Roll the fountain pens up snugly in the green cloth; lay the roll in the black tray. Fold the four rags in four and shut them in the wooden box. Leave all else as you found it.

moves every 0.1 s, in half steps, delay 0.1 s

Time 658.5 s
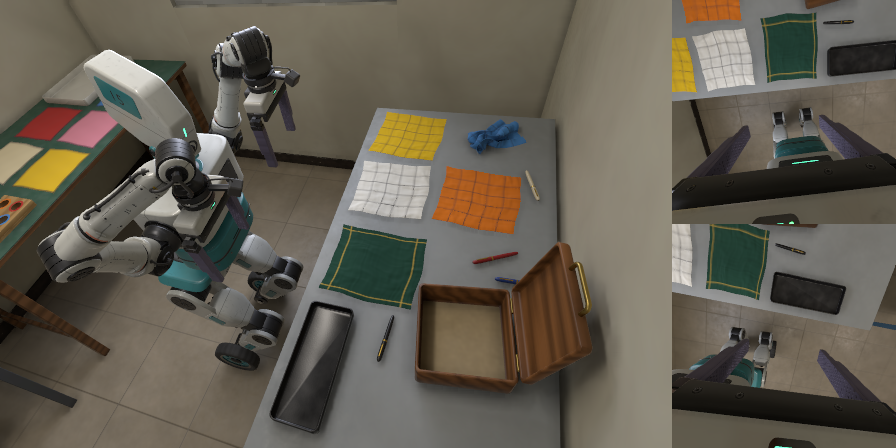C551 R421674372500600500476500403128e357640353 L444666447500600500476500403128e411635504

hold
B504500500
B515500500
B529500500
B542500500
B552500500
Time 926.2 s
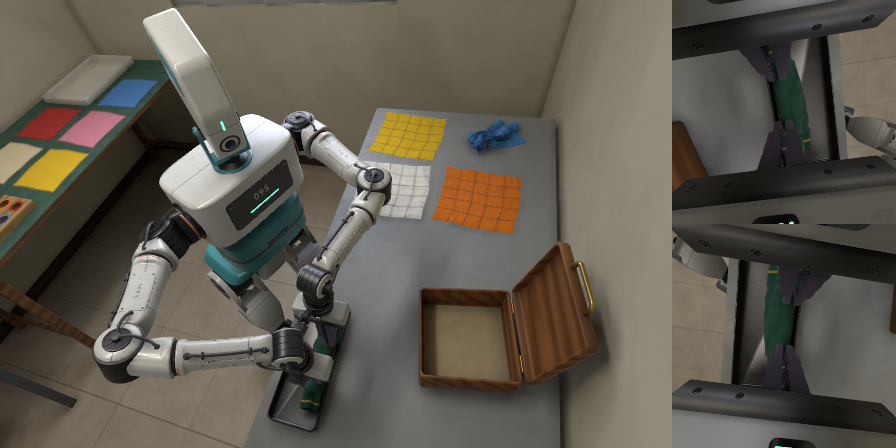C551 R457752328503599510596500471006e382668316 L464752351497599490404500529007e501687424

R500500500500500500503 L500500500500500500503
R500500500500500500503 L500500500500500500503
L500500500500500500496
hold
hold
hold
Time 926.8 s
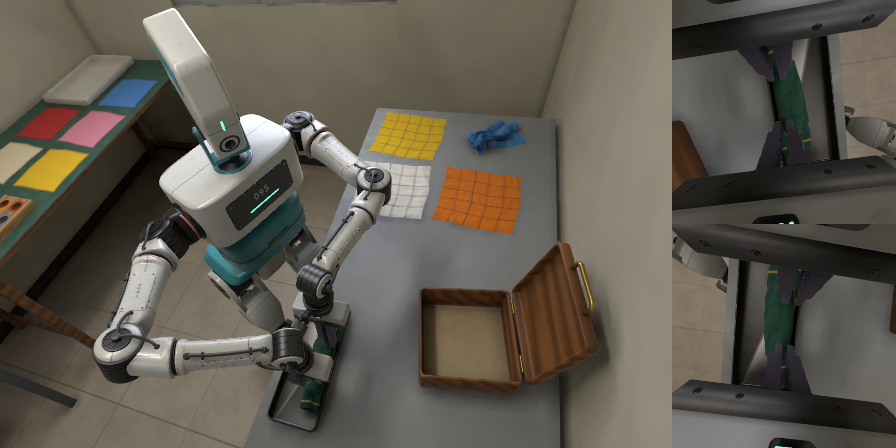C551 R457752328503599510596500471008e382668316 L464752351497599490404500529002e501687424

R500500500500500500503
R500500500500500500503
R500500500500500500495
hold
hold
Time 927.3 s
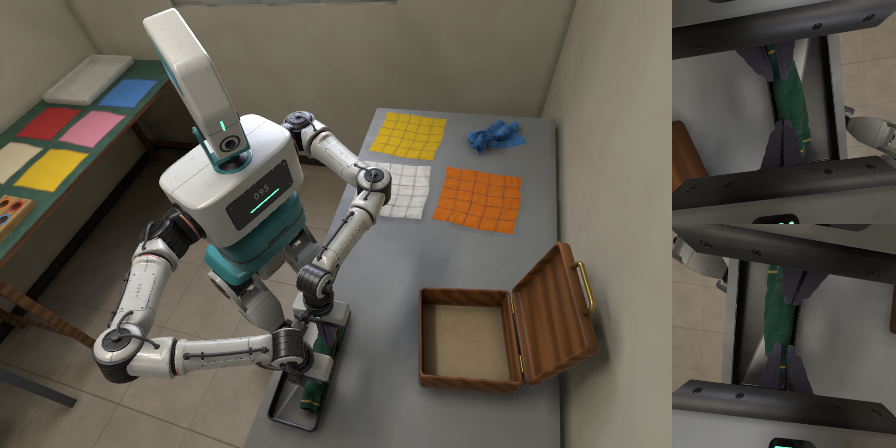C551 R457752328503599510596500471011e382668316 L464752351497599490404500529002e501687424

R503494503498502500507 L505494507502502498508
R507486506498504502521 L511486517502504498521e510486508
R508478510498504502500 L519476527502506498500e521478517
R512472513496506501536 L527470534504506499537
R511468517495508503500 L529468537506506499500
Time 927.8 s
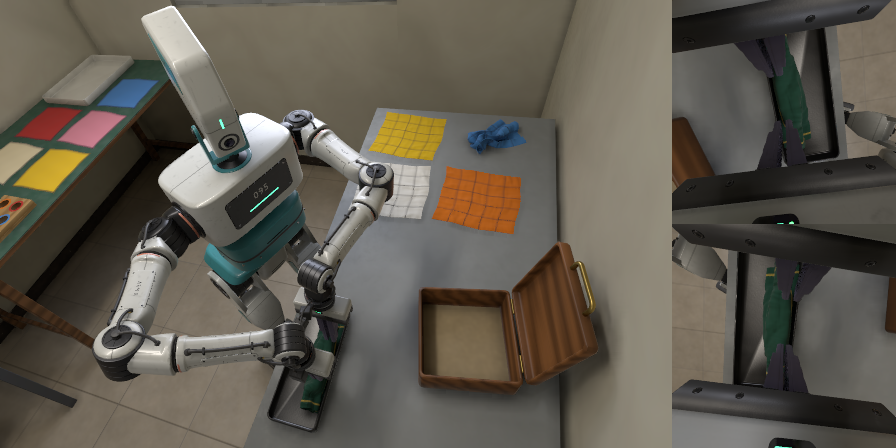C551 R458749330503600508595500469013e383666316 L466749354498600492405500531019e503684426

R513462517495508503519 L531464537507508497515
R513464515495508503500 L530466541507508497500
R515466515496508501515e520470512 L528466541505508497514
R513466515494508501500e518472512 L529466539504508499500
R511468515495506503506e516480510 L527468536506506499506
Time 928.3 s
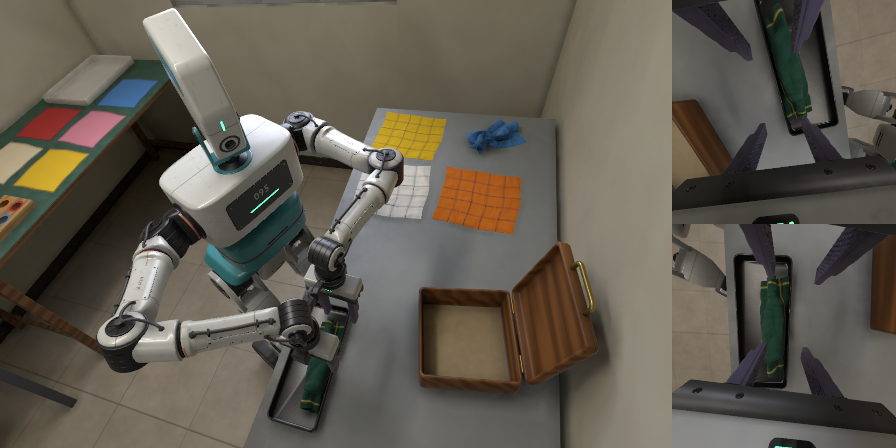C551 R461740334501600503592500462069e388660319 L474740365499600496407501538069e510679433

R510476512498504502500e515488507 L521476527506504499500
R507484508498504502500e509488506 L515482517502504498500
R502492502 L506492509
L503498505
hold
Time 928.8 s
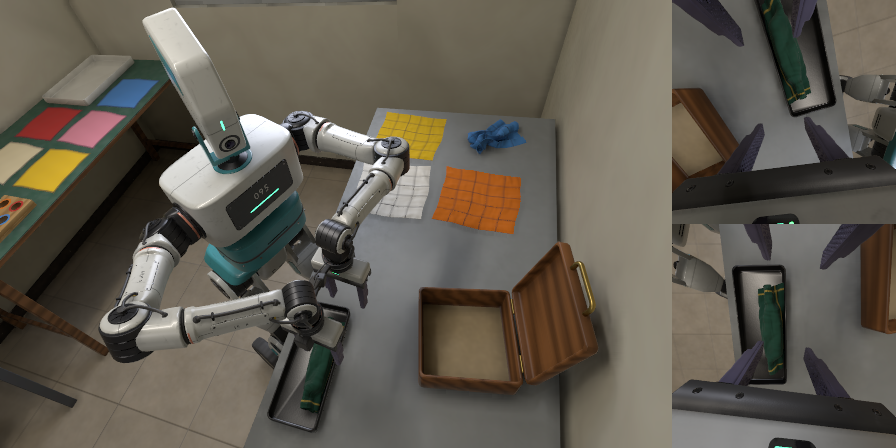C551 R463734337500600500591500458075e391656321 L479734372500600499409500542075e513676438

hold
R506500511500502500500 L507500506502502500500
R514500521500506500496 L517500514502506500496
R522500533500508500500 L530500523500510500500
R528498541500512500491 L540500531500512500492
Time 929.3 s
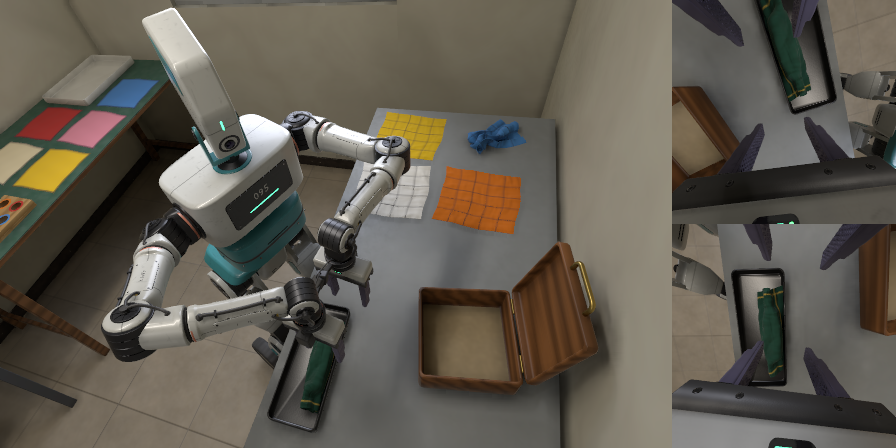C551 R465734339500600500590500456075e393656321 L481734373500600500410500544075e514676440

R534498552500514500500 L549498539500514500500
R540498562500516498496e550484527 L558498547500516500495
R543498566500518498500 L563498550500518500500
R545498567500520500495 L563498550500520500496e527498565
R543500566500520500500 L563498550500520498500
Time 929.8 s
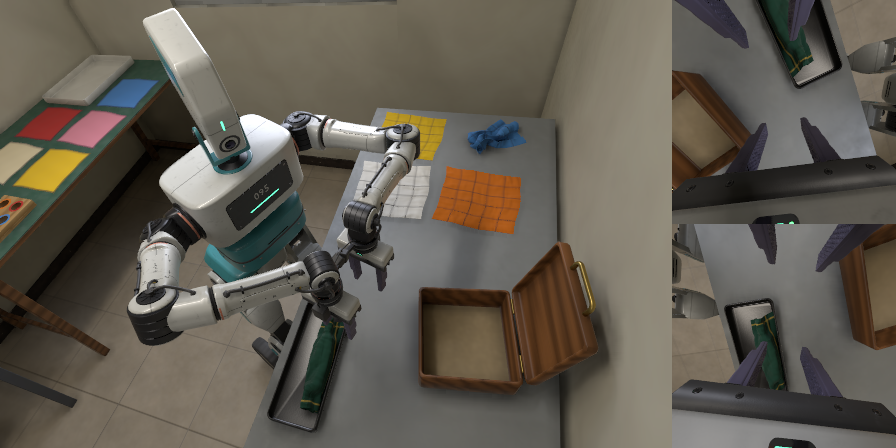C551 R474733354500600500583500444062e405653327 L495733385500600500417500556062e522678454

R543500566500518500496 L563498550500518498495
R545498569500518500500e554494542 L563500550502518500500
R545498569500518498496e554492546 L565500551502518500496
R545498567500518498500e549496547 L565498551500518500500
R543498566502518498495e549500549 L563498550500518500496
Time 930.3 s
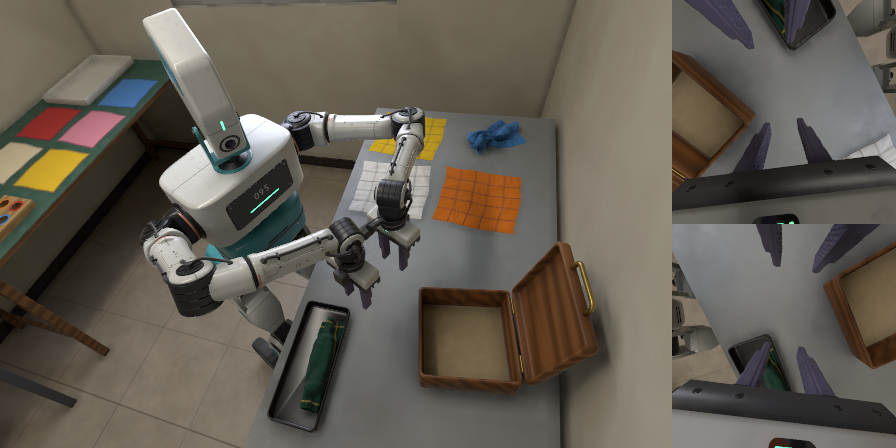C551 R486733373500600499571500430049e421652339 L512733399500600500429500570049e527678472

R543498566500518500500 L561498550500518498500
R542498562500518500500 L559498547500518498497
R535500555500516498500 L552500544500516500500
R529500545500514498496 L544500536500512500500
R521500535500510500500 L531498525500510500500
